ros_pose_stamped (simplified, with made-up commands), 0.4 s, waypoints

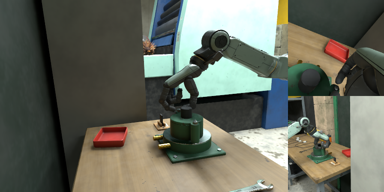R 694 33 912, 3 11 -99, 96 -29 0, 8, tips 22 36 129, 24 75 131, 8 52 82, -14 50 72. Camera 896 643 1110, -14 -97 -21, -99 15 -5
pose: {position: {x: 0.6943, y: 0.0332, z: 0.9122}, orientation: {x: -0.802, y: -0.595, z: -0.043, w: 0.035}}
gripper: {position: 0.0084}
thumb: {thumb_x: 0.0220, thumb_y: 0.0363, thumb_z: 0.1285}
index: {index_x: 0.0236, index_y: 0.0752, index_z: 0.1307}
middle: {middle_x: 0.0081, middle_y: 0.0523, middle_z: 0.0815}
ring: {ring_x: -0.0135, ring_y: 0.0502, ring_z: 0.0716}

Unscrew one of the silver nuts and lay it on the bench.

pose: {position: {x: 0.6941, y: 0.0334, z: 0.9132}, orientation: {x: -0.937, y: -0.346, z: -0.049, w: 0.018}}
gripper: {position: 0.0050}
thumb: {thumb_x: 0.0220, thumb_y: 0.0395, thumb_z: 0.1285}
index: {index_x: 0.0236, index_y: 0.0719, index_z: 0.1307}
middle: {middle_x: 0.0081, middle_y: 0.0520, middle_z: 0.0891}
ring: {ring_x: -0.0135, ring_y: 0.0487, ring_z: 0.0793}
